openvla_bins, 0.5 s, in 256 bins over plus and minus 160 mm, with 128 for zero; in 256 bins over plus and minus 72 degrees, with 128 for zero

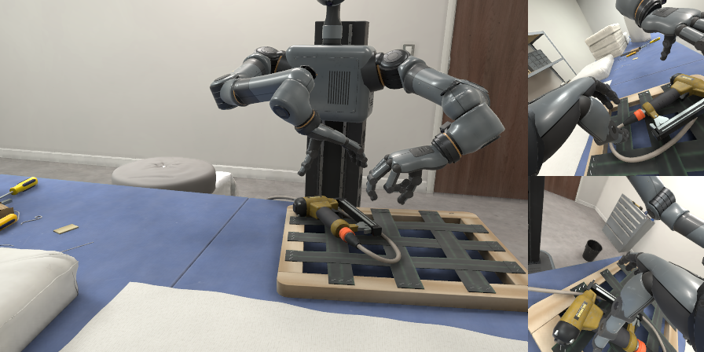R 169 -18 1150, 9 93 36, 95 -19 24, 96, tips 17 -30 113, 31 122 112, 6 123 114, -20 123 111. L 264 39 960, -29 84 46, 95 20 23, 52, tips 16 -12 123, 27 -81 125, 6 -81 124, -13 -40 67. Camera 481, 1 -96 -29

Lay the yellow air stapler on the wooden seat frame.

done
